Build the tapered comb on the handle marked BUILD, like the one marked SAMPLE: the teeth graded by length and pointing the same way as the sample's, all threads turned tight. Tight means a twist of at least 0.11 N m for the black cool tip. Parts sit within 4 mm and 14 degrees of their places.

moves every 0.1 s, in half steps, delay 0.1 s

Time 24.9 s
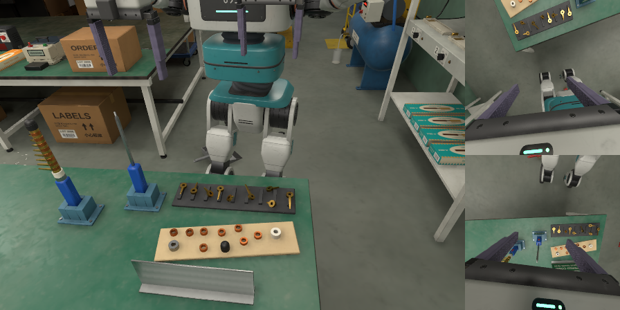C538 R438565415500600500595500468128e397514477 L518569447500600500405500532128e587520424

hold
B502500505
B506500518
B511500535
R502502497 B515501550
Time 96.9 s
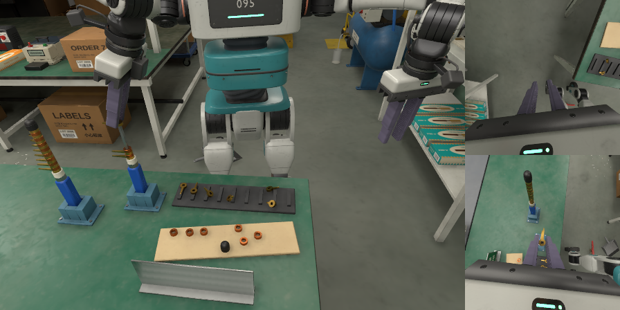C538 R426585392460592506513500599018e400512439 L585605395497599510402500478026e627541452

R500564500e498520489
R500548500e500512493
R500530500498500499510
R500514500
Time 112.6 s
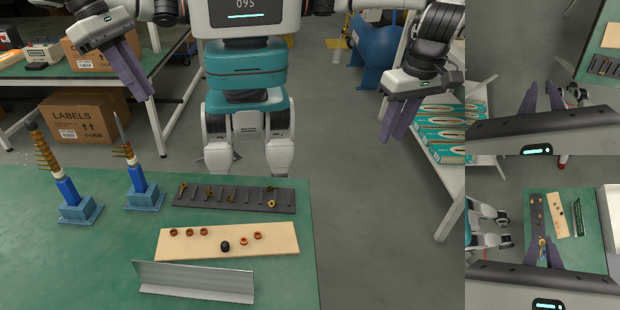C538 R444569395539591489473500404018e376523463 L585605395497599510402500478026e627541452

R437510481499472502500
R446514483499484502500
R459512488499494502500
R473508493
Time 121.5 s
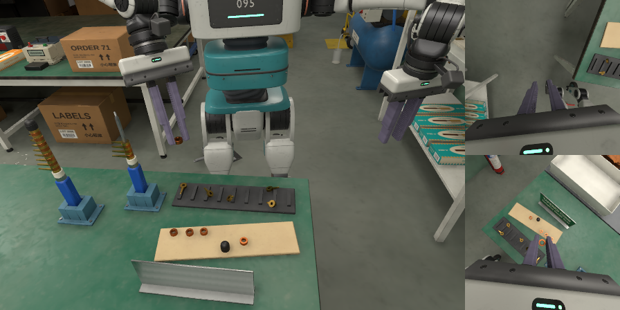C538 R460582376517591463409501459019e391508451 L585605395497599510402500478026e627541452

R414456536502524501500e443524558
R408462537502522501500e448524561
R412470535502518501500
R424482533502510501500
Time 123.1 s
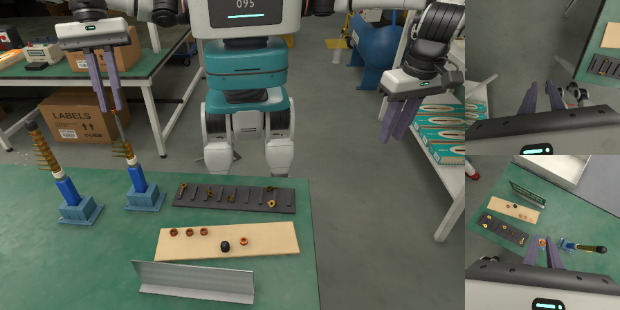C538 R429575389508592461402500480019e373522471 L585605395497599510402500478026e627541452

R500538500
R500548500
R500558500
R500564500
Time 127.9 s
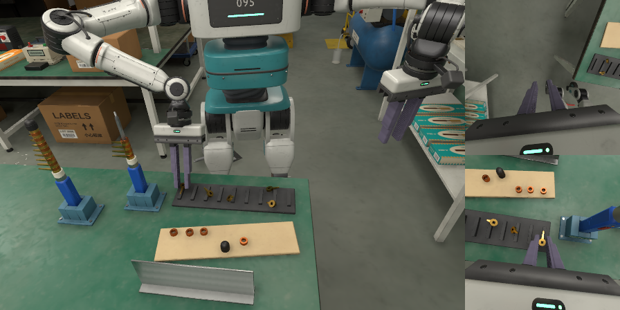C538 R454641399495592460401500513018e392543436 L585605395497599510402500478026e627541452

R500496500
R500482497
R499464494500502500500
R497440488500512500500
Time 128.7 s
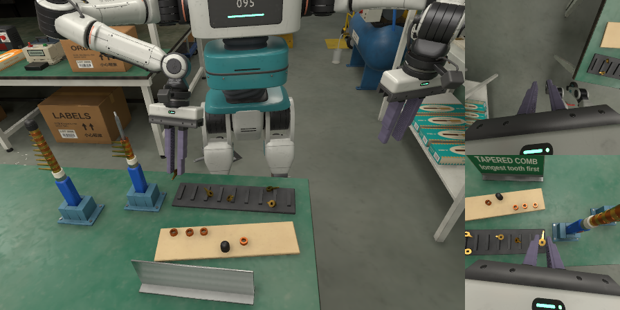C538 R452622395486592463406500535018e393534437 L585605395497599510402500478026e627541452

R492448494500538500500
R491446496500538500500
R490446497500538500500e516472495
R490446497500538500500e518468496
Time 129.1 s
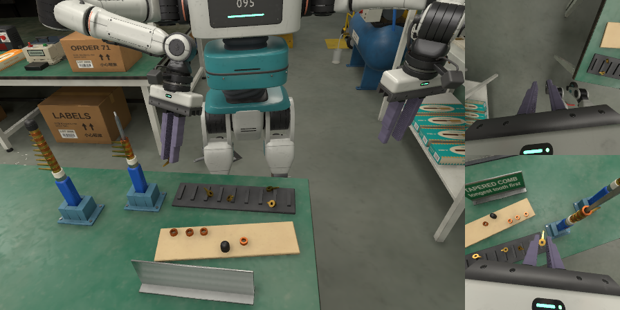C538 R450610394476592468421500561018e396528435 L585605395497599510402500478026e627541452

R491448499500538500500
R490448500500538500500
R489448502499538502500
R488446503500538503500
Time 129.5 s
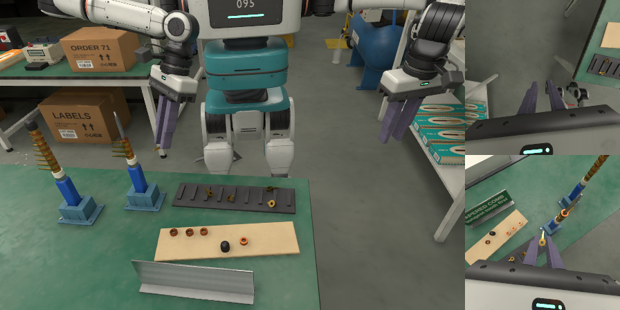C538 R448598394468592476442501581018e400523435 L585605395497599510402500478026e627541452

R486446505502538501500
R485448504500538500500
R483450503500538500500e508472506
R480450503500538500500e512458511
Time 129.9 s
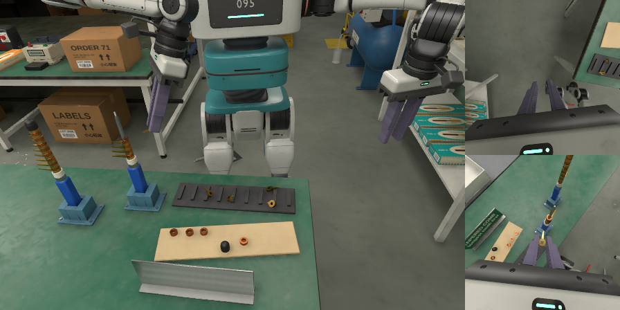C538 R444586395463592487468500595018e402517435 L585605395497599510402500478026e627541452

R479450502500538500500e514448518
R474452501500538500500e513452519
R468456499499536502500e509460519
R458460494500534503500e504468518
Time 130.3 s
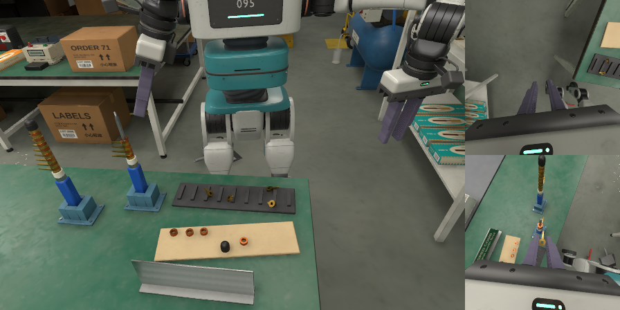C538 R439576395460592498497500600018e404507439 L585605395497599510402500478026e627541452

R451466489500532500500e497482515
R453480486500522500500
R459494485
R471500489499502502500
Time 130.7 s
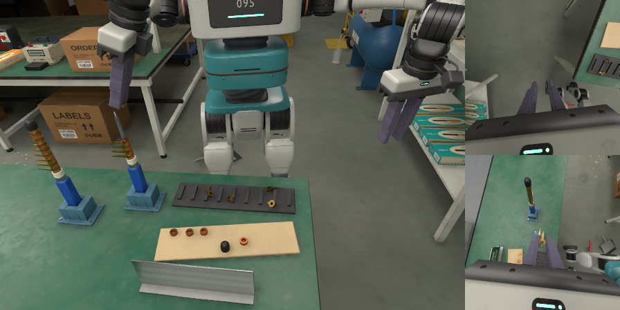C538 R429571393461592505513500599018e402505442 L585605395497599510402500478026e627541452

R483502493
R491502496
hold
hold
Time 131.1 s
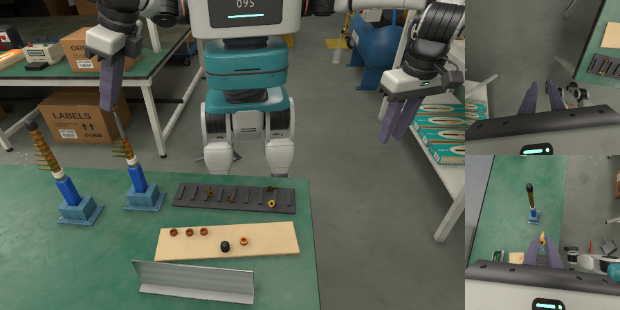C538 R426571392460592505514500599018e401506442 L585605395497599510402500478026e627541452

hold
R500508500
R500518500500502500500
R500524500
R500526500
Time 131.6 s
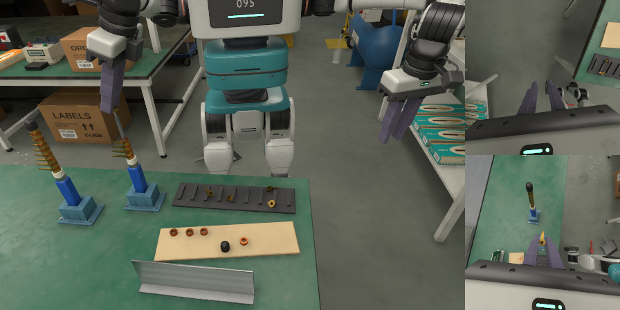C538 R426574392460592505514500599018e401507442 L585605395497599510402500478026e627541452

R500532500
R500540500
R500554500501500498500
R500560500
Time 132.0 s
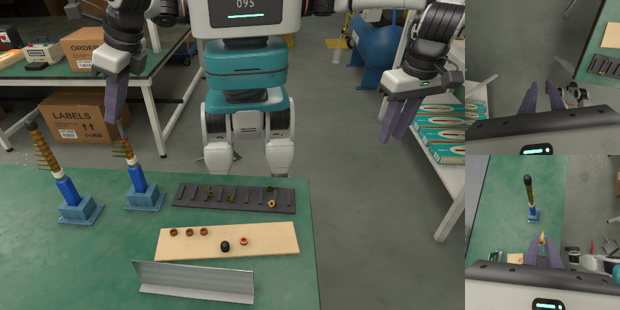C538 R426582392460592505514500599018e400511440 L585605395497599510402500478026e627541452

R500548500
R500530500500500500510
R500514500
hold
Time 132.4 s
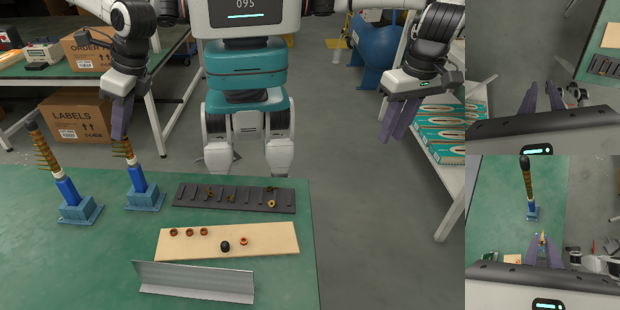C538 R426591392461592506515500599018e400514438 L585605395497599510402500478026e627541452

hold
R503498500
R514492498
R528484496
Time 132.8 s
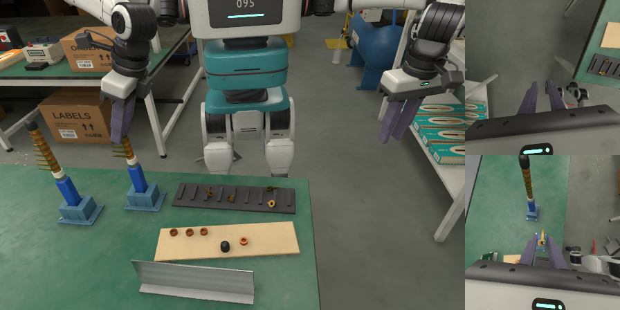C538 R427591392461592506515500599028e401514438 L585605395497599510402500478026e627541452

R552478486500498500500e544482480
R574478477500494500500
R583490464500484500500
R582504456500474500500
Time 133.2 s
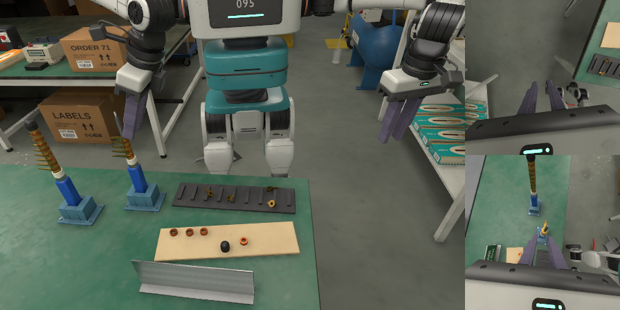C538 R440587388460592505511500599028e413511432 L585605395497599510402500478026e627541452

R576514454500466500500
R572520459498464499500
R568524461498464499500
R567528462498462499500
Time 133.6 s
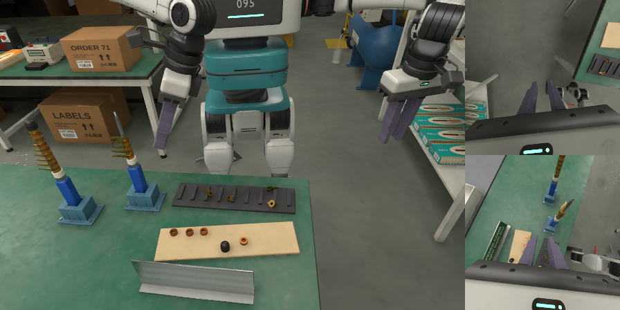C538 R456590378460592495486500599028e426514426 L585605395497599510402500478026e627541452

R569532464498462499500
R568534465500464500500
R567536470500464500500
R566538471498462499500
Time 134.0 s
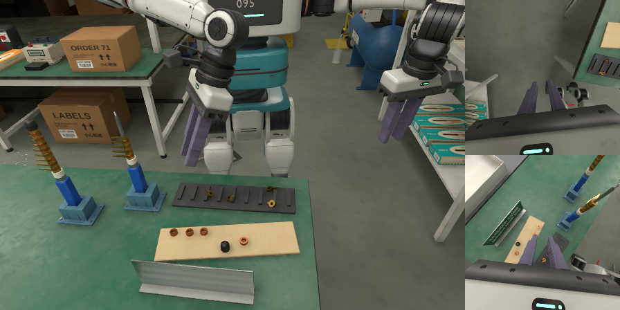C538 R472597370463592484459499591028e437520422 L585605395497599510402500478026e627541452

R564542473498462499500
R563546474498464499500
R562550476498464499500
R560556479498464499500
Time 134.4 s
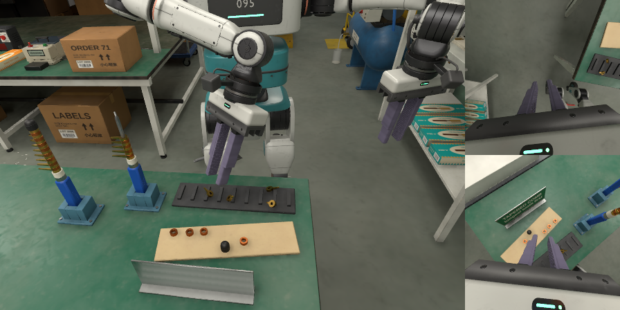C538 R486607365469592474435499576028e446526420 L585605395497599510402500478026e627541452

R553564479498464499500
R545572479500466500500
R530572480500478500500
R514562481498490499500
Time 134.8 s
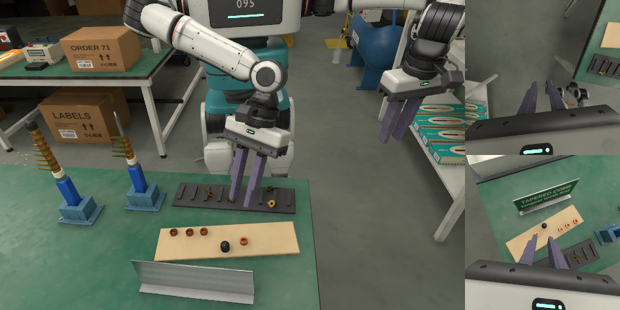C538 R497622360477592468418499557028e453537419 L585605395497599510402500478026e627541452

R502540487
R499518494
hold
R500500500
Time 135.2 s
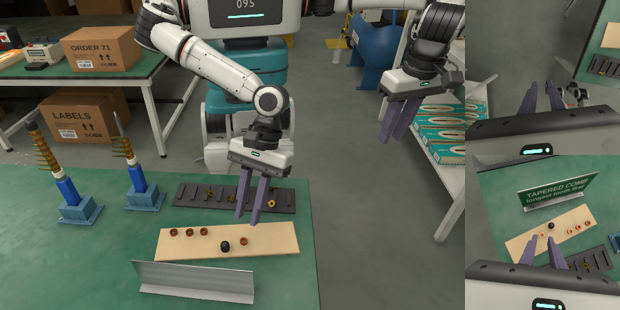C538 R498629358478592467416500555028e454541418 L585605395497599510402500478026e627541452

hold
hold
R496508492
R491518486
R487532481
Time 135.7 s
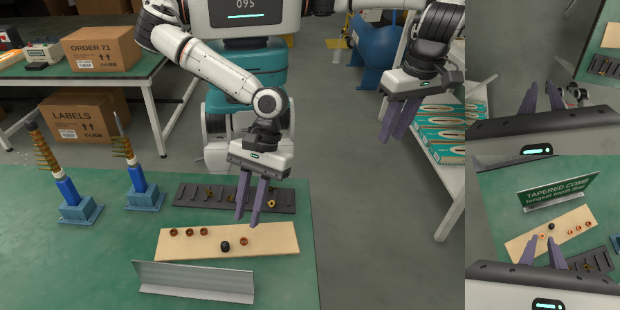C538 R497631356478592467416500555028e454542418 L585605395497599510402500478026e627541452

R487542478
R490544483
R496538492
R498530499
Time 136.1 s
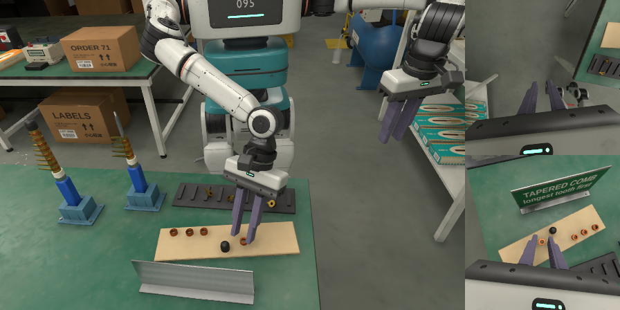C538 R494640353478592467417500555028e456549419 L585605395497599510402500478026e627541452

R500522500
hold
hold
R500500500500498500489
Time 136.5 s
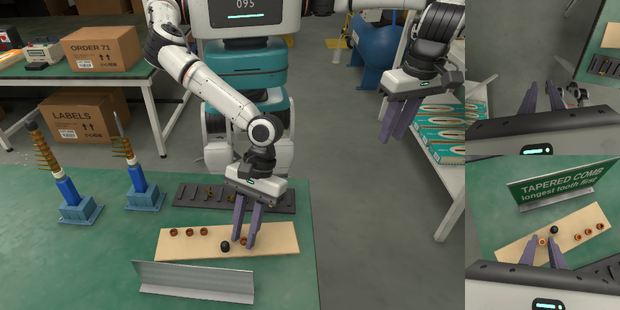C538 R495643353478592467416500555028e456551419 L585605395497599510402500478026e627541452

hold
R498500499500500500500
hold
R500496500
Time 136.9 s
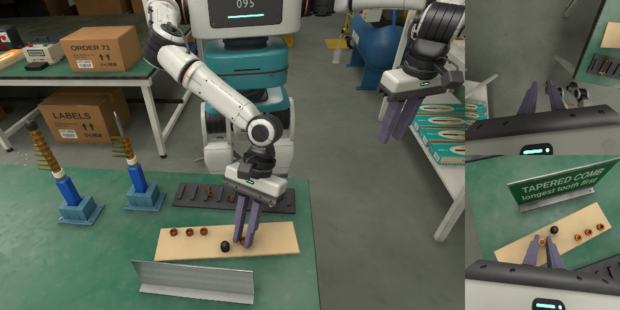C538 R494643352478592467416500554019e456551419 L585605395497599510402500478026e627541452

R500482500
R499462502
R491434506500498500500e474444496 Le500502500
R483412510500492500500
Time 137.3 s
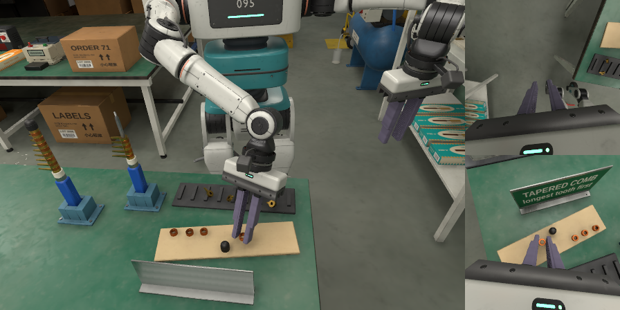C538 R494635353479592466416500554019e453544418 L585605395497599510402500478026e627541452

R469402515500484500500
R461404523503478500500
R453408527503474500500
R446412530502472501500
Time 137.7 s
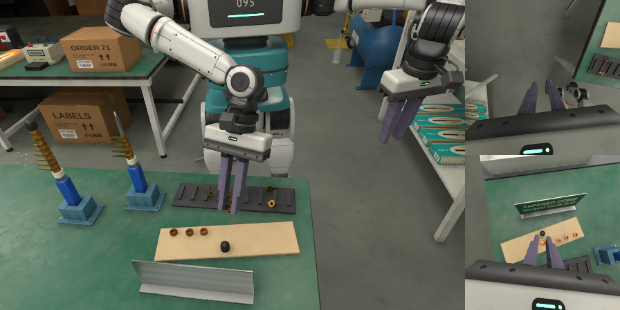C538 R486614358484592463408500540019e436527420 L585605395497599510402500478026e627541452

R441418534500472500500
R437422536500474500500
R433424538502474501500e409456550
R430428538502472501500e408464559
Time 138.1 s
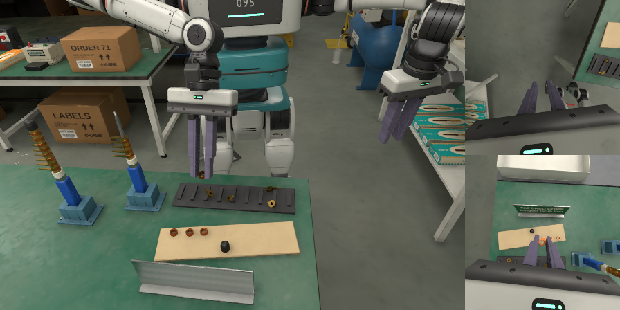C538 R472596365492591460402501520019e414516429 L585605395497599510402500478026e627541452

R428434541502472501500 Le498492499
R425436542502472501500
R422440542502472501500
R421444544502474501500
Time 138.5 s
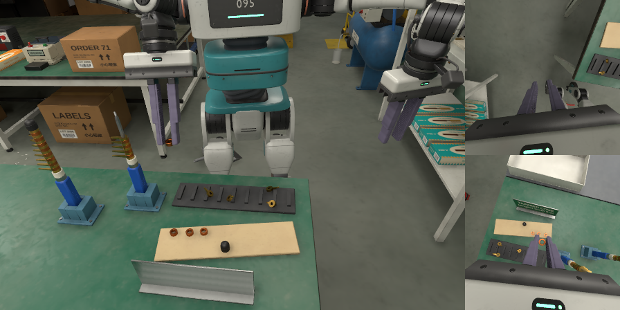C538 R456581374501591459400500498019e393514444 L585605395497599510402500478026e627540452

R417452546502474501500
R414458546502476501500
R417470546503482502500
R425484542503490500500
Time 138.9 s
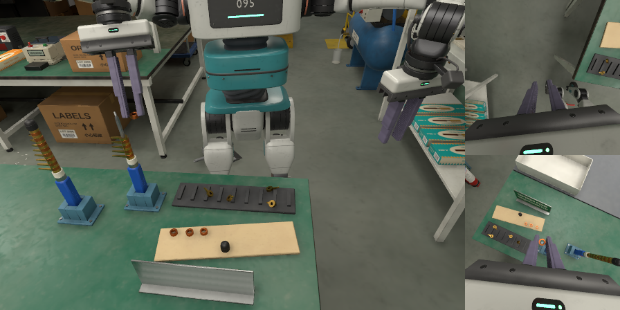C538 R438572385508591460402500481019e377520462 L585605395497599510402500478026e627541452

R444494529502496501500
R464502518
R483502510502500501500
R492502504
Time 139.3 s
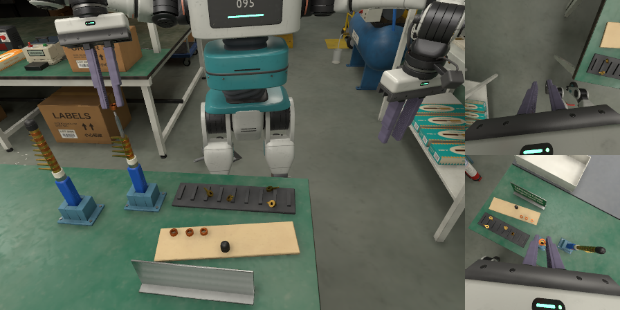C538 R429571390508592461402500479019e373525469 L585605395497599510402500478026e627541452

hold
hold
hold
R500508500
R500516500e499496504
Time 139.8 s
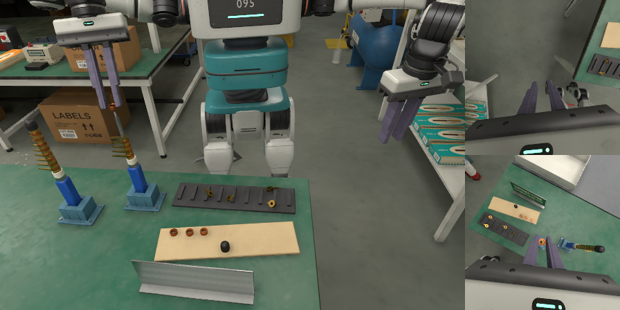C538 R429572390508592461402500479019e372525469 L585605395497599510402500478026e627540452

R499522502e498500506
R500524500
R500530500
R500536500
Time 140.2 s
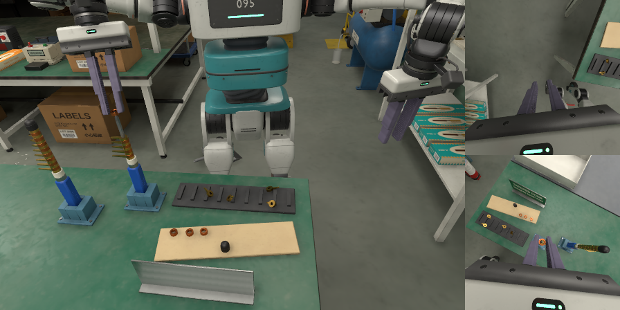C538 R429577390508592461402500479019e372526470 L585605395497599510402500478026e627541452

R500548500
R500556500
R500546500
R500530500500500500510
